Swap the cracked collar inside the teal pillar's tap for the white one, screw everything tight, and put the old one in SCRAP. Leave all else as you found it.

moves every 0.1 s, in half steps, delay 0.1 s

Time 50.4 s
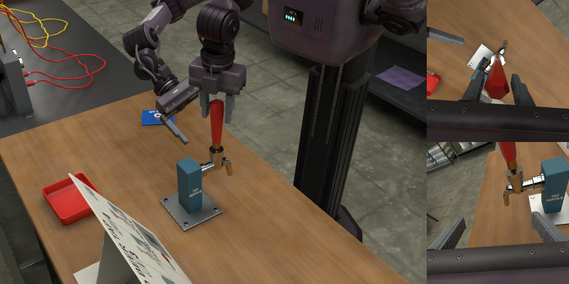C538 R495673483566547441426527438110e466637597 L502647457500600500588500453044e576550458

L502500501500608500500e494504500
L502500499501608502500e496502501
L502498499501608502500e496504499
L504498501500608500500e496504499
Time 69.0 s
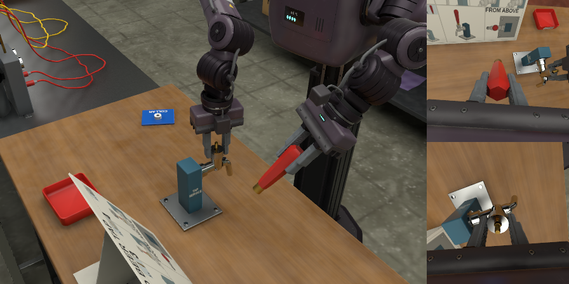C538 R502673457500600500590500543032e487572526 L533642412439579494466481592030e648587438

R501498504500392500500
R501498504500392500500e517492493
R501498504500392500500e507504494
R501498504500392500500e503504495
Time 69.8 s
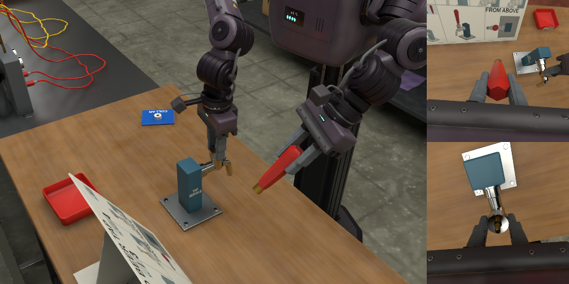C538 R502672457500600500448500585032e491567525 L533642412439579494466481592030e648587438

R501498504500392500500e503504495
R501498504500392500500e503504495
R501498504500392500500e503504495
R501498504500390500500e501506496
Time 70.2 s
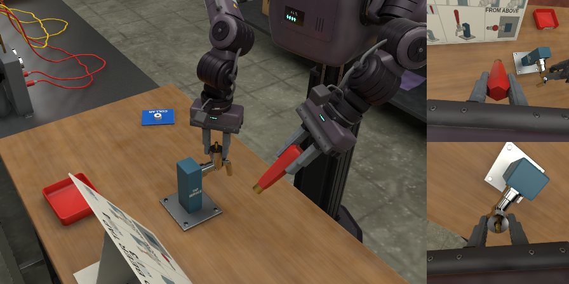C538 R502672457500600500402500518032e491567525 L533642412439579494466481592030e648587438

R501498504500392500500e503504495
R501498504500392500500e507500496
R501498504500392500500e505502496
R501498504500390500500e503502497
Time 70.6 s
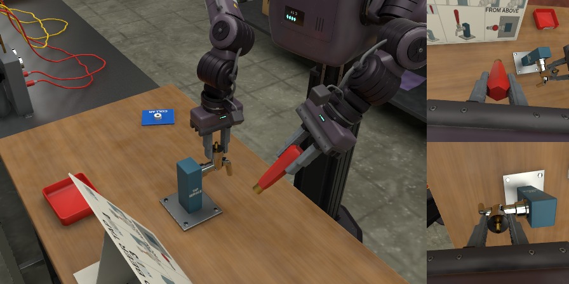C538 R502672457500600500421500439032e491566525 L533642412439579494466481592030e648587438

R501498504500390500500e501504496
R501498504500392500500e503504495
R501498504500396500500e505502496
R501498504500414500500
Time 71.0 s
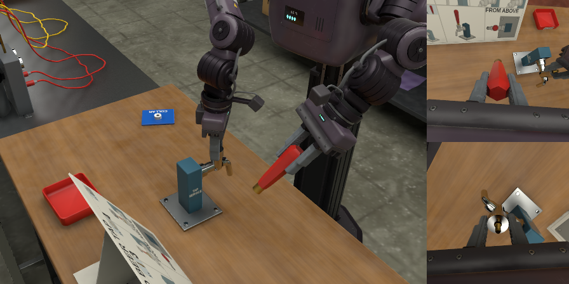C538 R502672457500600500492500400032e491566525 L533642412439579494466481592030e648587438

R501498504500438500510
R501498504500466500500
hold
hold
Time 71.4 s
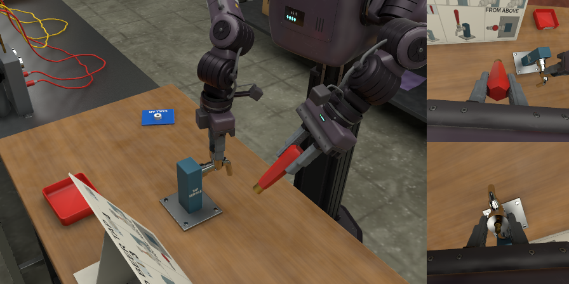C538 R502672457500600500531500405032e494564525 L533642412439579494466481592030e648587438

hold
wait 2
R499500502
hold
hold
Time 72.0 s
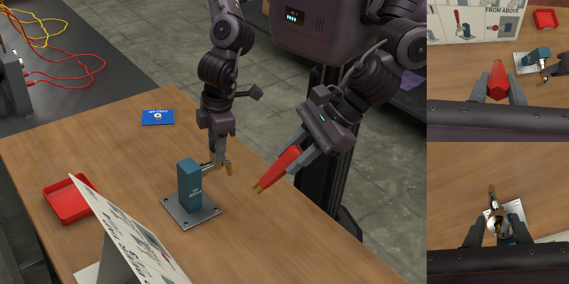C538 R502672457500600500531500405042e494564525 L533642412439579494466481592030e648587438

hold
R499498504500546500500
R499498504500592500500
R499498502498606501500
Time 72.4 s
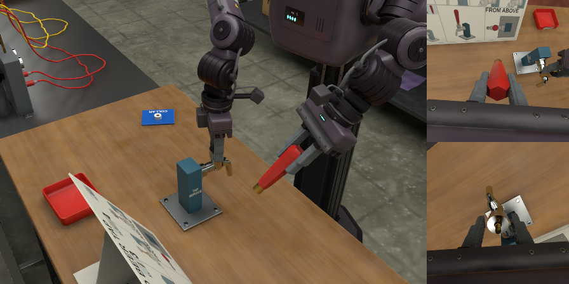C538 R502672457500600500507500400042e493565525 L533642412439579494466481592030e648587438

R501500502498608501500
R501500504500608500500
R501498504500608500500
R501498504500608500500
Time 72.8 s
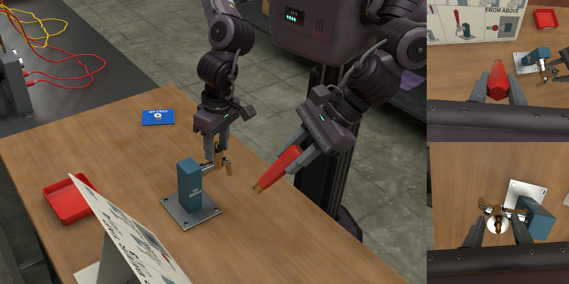C538 R502672457500600500431500428042e487572526 L533642412439579494466481592030e648587438

R499498504500608500500
R499500504500608500500
R501500504500608500500e493526496
R501498504500608500500e501510496
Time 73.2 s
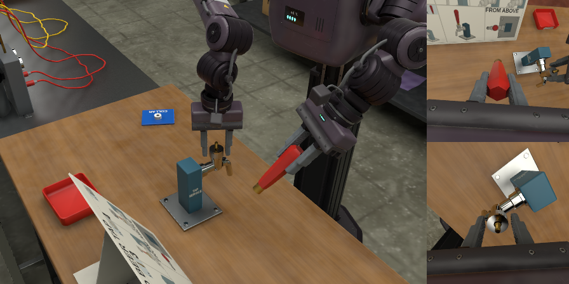C538 R502672457500600500400500504042e483579526 L533642412439579494466481592030e648587438

R501498504500608500500e505498496
R501498502500608500500e507500494
R501498502501608502500e505504495
R501500504501608502500e505504495
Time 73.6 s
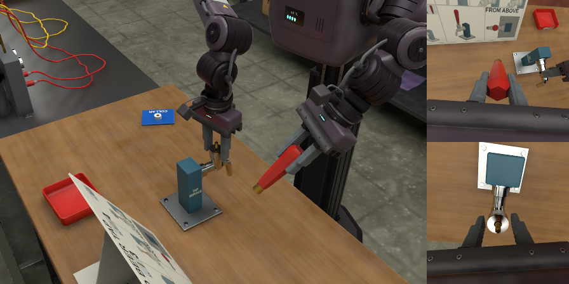C538 R502672457500600500436500577042e482580526 L533642412439579494466481592030e648587438

R499500504500608500500e503502497
R499498504500608500500e503500497
R499498504500608500500e503500497
R501498504500608500500e503506495
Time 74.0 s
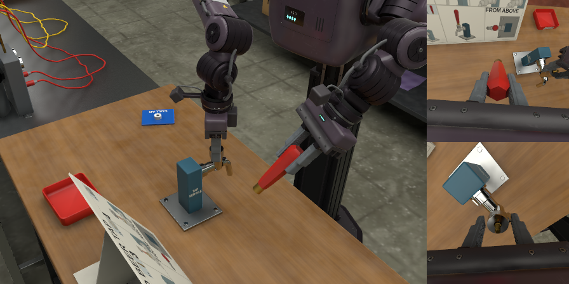C538 R502672457500600501514499599042e483580526 L533642412439579494466481592030e648587438

R501498504500608500500e503502497
R501498502500608500500e503502497
R501498502500608500500e503506495
R499500504500608500500e503502497
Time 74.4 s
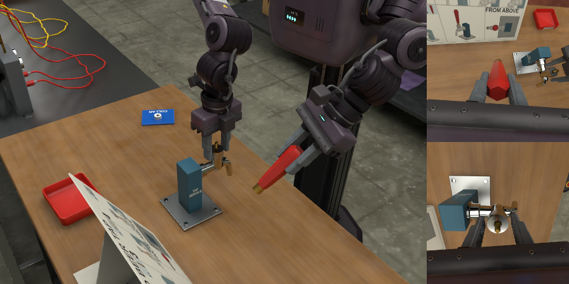C538 R502672457501600500583499556042e482580526 L533642412439579494466481592030e648587438

R499498504500604500460e503502497
R501498504500586500460e503500497
R501498504500562500460
R501498504500532500462
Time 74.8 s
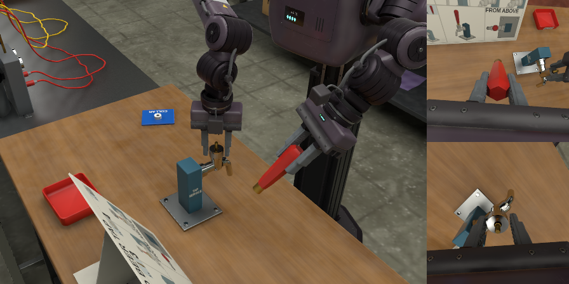C538 R502672457500600500599500488032e482580526 L533642412439579494466481592030e648587438

R501498504500510500500
hold
hold
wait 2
R501498504500464500500e511488495
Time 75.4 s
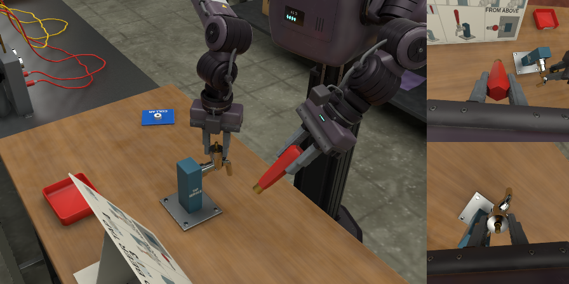C538 R502672457500600500598500479032e482580526 L533642412439579494466481592030e648587438

R501498504500428500500
R501498504500408500500
R501498504500396500500e521474494
R501498504500392500500
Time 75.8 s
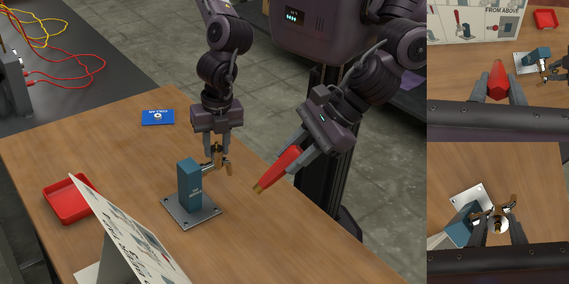C538 R502672457500600500594500535032e484577526 L533642412439579494466481592030e648587438

R501498504500392500500
R501498504500392500500e526472495
R501498504500392500500
R501498504500392500500
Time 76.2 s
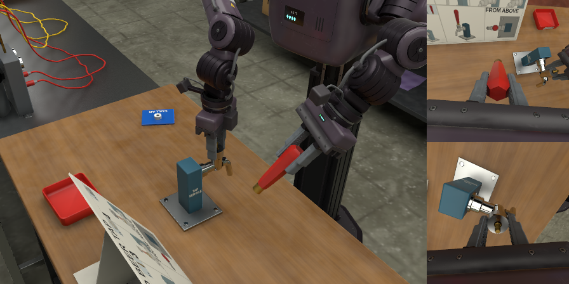C538 R502672457500600500537500593032e488570526 L533642412439579494466481592030e648587438

R501498504500392500500e515492496
R501498504500392500500e507500496
R501498504500392500500e503504495
R501498504500392500500e501506496
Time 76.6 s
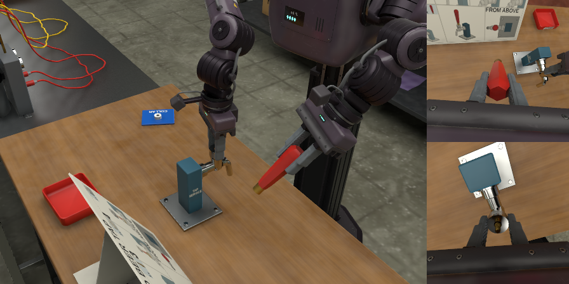C538 R502672457500600500456500590032e491566525 L533642412439579494466481592030e648587438

R501498504500390500500e501506496
R501498504500392500500e505502495
R501498504500392500500e505502495
R501498504500392500500e503504497
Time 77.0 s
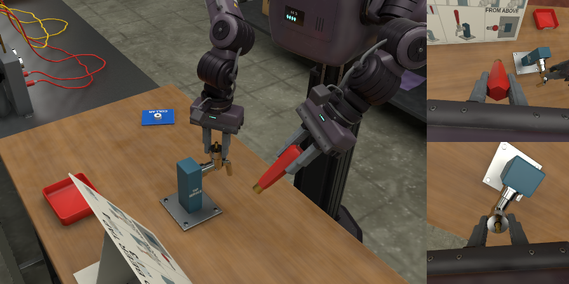C538 R502672457500600500404500527032e491566525 L533642412439579494466481592030e648587438

R501498504500392500500e503506495
R501498504500390500500e503504495
R501498504500392500500e503504495
R499498504500392500500e505504495
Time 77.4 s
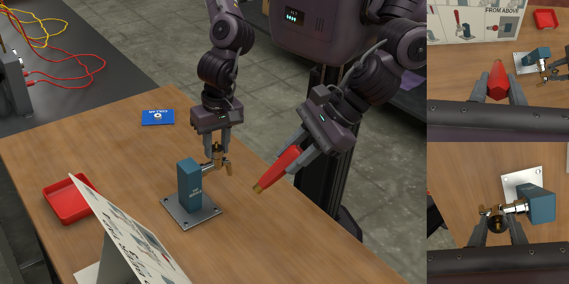C538 R502672457500600500415500447032e491566526 L533642412439579494466481592030e648587438

R499498504500392500500e505500496
R499498504500392500500e505502495
R499498504500392500500e501506496
R499498504500404500500
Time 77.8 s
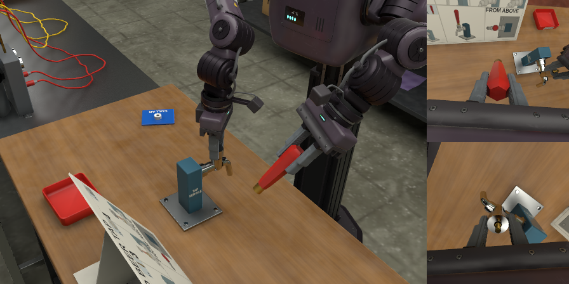C538 R502672457500600500483500402032e492566526 L533642412439579494466481592030e648587438

R499498504500420500511
R501500504500452500500
hold
R499500504500498500500
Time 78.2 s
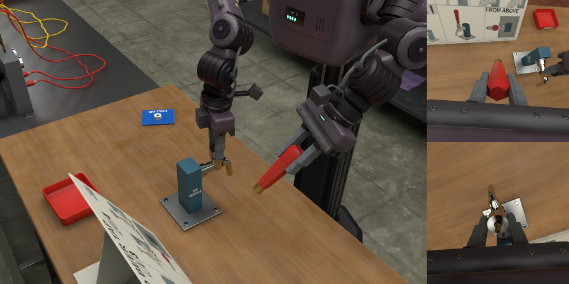C538 R502672457500600500531500405032e494564526 L533642412439579494466481592030e648587438

hold
R501498502
hold
hold
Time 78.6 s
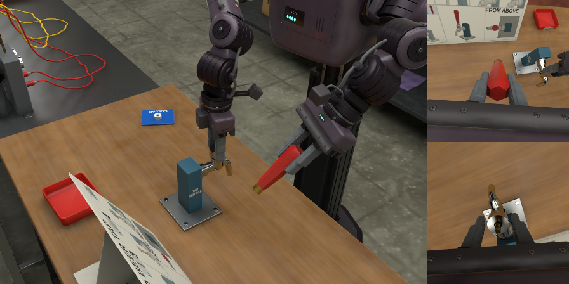C538 R502672457500600500531500405043e494564525 L533642412439579494466481592030e648587438

hold
R499498504500546500500
R499498504500594500500
R499498502500608500500
R501500502500608500500
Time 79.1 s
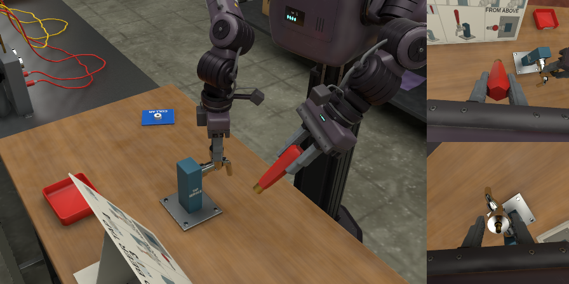C538 R502672457500600500496500400043e491566526 L533642412439579494466481592030e648587438

R501500504500608500500
R501498504500608500500
R501498504500608500500
R501498504501608502500
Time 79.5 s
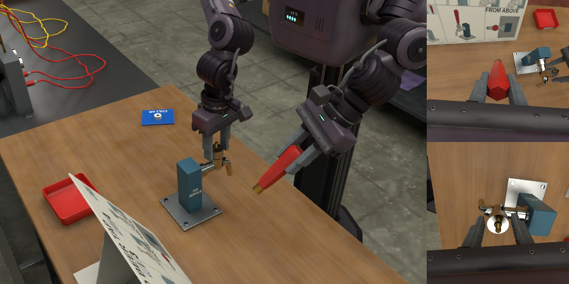C538 R502672457500600500423500436043e486573526 L533642412439579494466481592030e648587438

R499498504501608502500
R499500502498608501500
R499500502498608501500e497514497
R501498504500608500500e507500494
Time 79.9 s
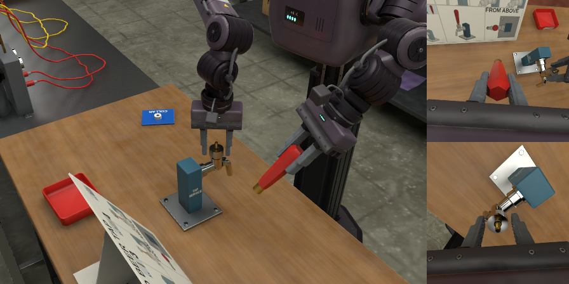C538 R502672457500600500401500514043e482580526 L533642412439579494466481592030e648587438

R503496503500608500500e507500494
R501498504500606500500e505502495
R499500504500606500500e505502495
R499500504500608500500e505504495
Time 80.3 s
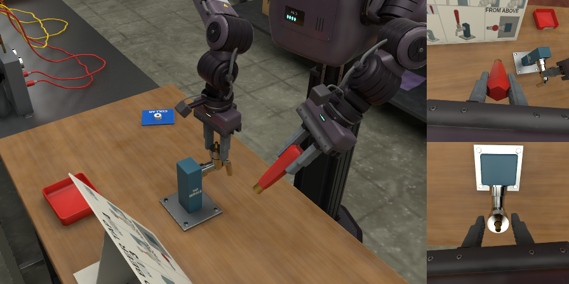C538 R502672457500600500444500583043e482579526 L533642412439579494466481592030e648587438

R501498504500608500500e505500496
R501498504500608500500e505500496
R501498504500608500500e503506495
R501500504500608500500e503504495
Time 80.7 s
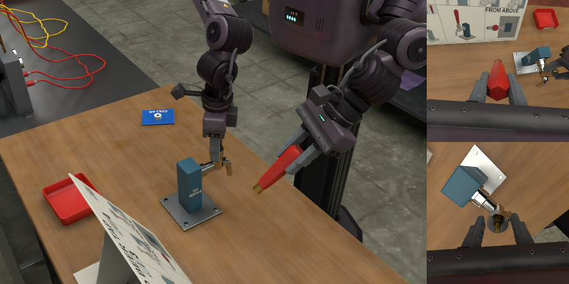C538 R502672457500600500524500597043e483579526 L533642412439579494466481592030e648587438

R499500502500608500500e503506495
R499498502500608500500e505504495
R501498504500608500500e505498496
R501498504500604500460e503502497
